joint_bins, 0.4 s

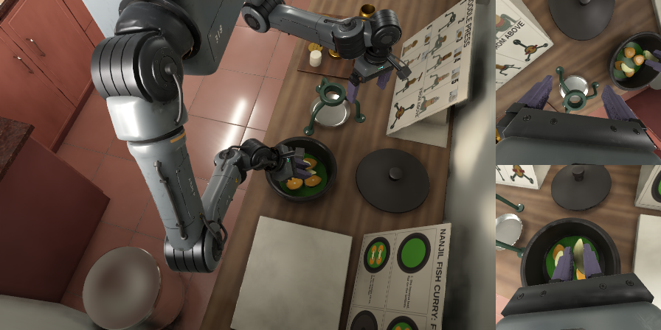R joints 18 37 -105 103 46 -44 -139, 267 -73 114, 60 26 -76, 40 -92 0, 22. L joints -1 6 -22 110 40 -107 118, 390 157 242, 0 -12 -99, -72 -69 8, 94. Torso joints 678. Base. Camera 337 -529 1120, -22 39 -90, 95 28 -11

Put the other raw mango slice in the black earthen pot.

122 115 131 89 113 148 149 57 128 128 128 128 128 128 128 255 128 128 128 128
